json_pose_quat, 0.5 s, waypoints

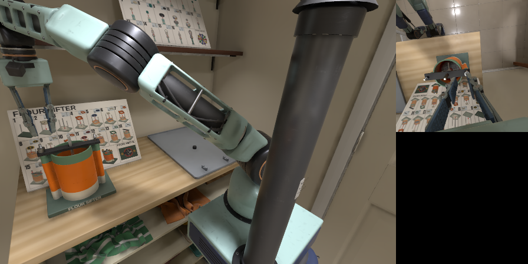R 490 405 275, 1 0 -100, -14 99 0, 29. Base. Camera -167 374 499, 70 -59 -40, -63 -78 6
{"arm": {"position": [0.490, 0.405, 0.275], "rotation": [0.003, -0.068, 0.998, 0.000], "gripper": 0.029}, "base": [0.000, 0.000, 0.000]}

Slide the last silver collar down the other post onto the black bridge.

{"arm": {"position": [0.473, 0.247, 0.265], "rotation": [0.001, 0.061, 0.998, -0.003], "gripper": 0.036}}
